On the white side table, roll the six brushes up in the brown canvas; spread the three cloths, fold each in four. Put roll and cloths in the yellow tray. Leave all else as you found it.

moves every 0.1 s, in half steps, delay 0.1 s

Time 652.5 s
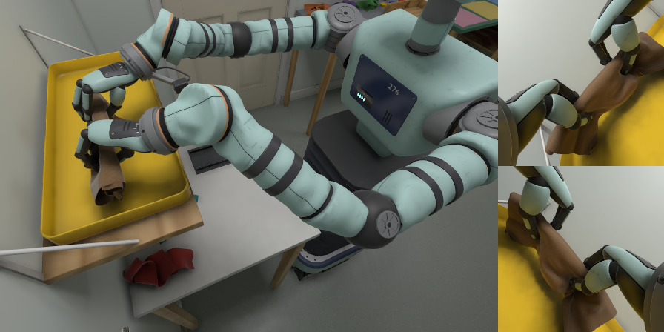C554 R434579330456583466437445446000t514531604i517544606m504540604e495586420 L445579307446583491583555510000t515471603i518458605m504460604e551589290

R509476504508498484500 L512476504505500485500
R511476505507498486500 L510476503507500486500
R512478504506500487500 L510478503506500487500
R510482503504500491500 L509484504504500491500
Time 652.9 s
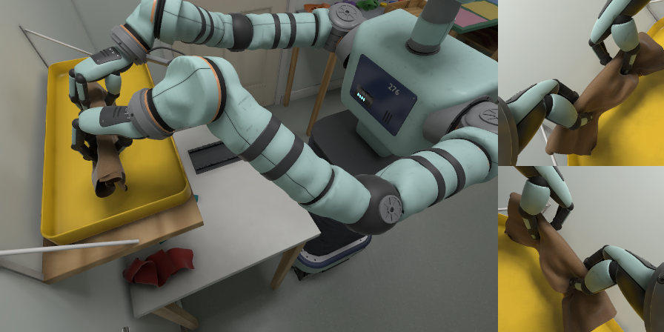C554 R436574331466589470431455443000t514531604i517544606m504540604e496579417 L447574308455589495588545513000t515471603i518458605m504460604e549582293

R507486504503500495500 L507486504504502493500
R505492503502500496500
hold
hold
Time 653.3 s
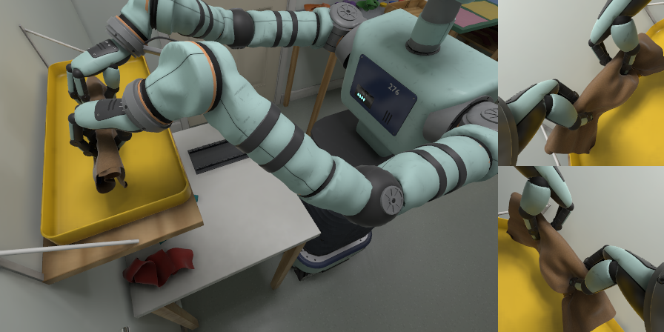C554 R437573331470591472429459442000t514530604i517544606m504540604e496576416 L447572308459591497590541513000t514471603i518458605m504460604e548579295

hold
L506496501
R504496502
hold
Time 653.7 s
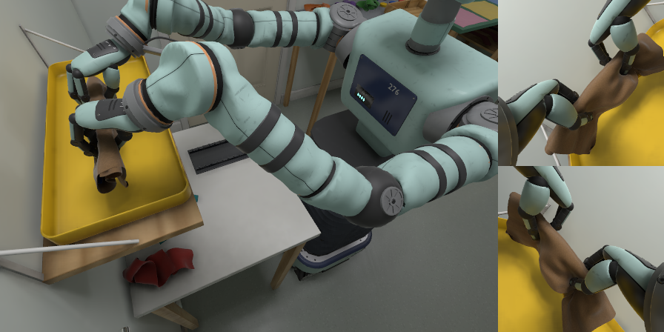C554 R437573331470591472429459442000t514530604i517544606m504540604e496576416 L448572308459591497590541513000t514471603i518458605m504460604e548579295

hold
hold
R504496502
hold
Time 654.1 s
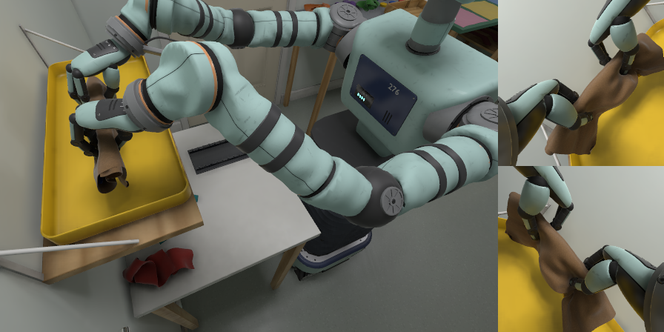C554 R437573331470591472429459442000t514530604i517544606m504540604e496576415 L448573308459591497590541513000t514471603i518458605m504460604e548579295

L504496500500500500500
hold
hold
hold
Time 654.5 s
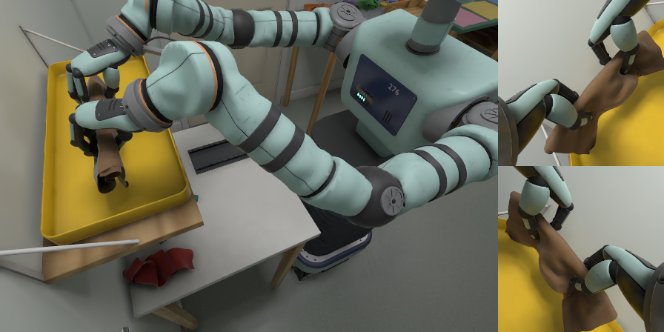C554 R437573331470591472429459442000t514530604i517544606m504540604e496576415 L448572308459591497590541513000t514471603i518458605m504460604e548579295

hold
hold
hold
hold
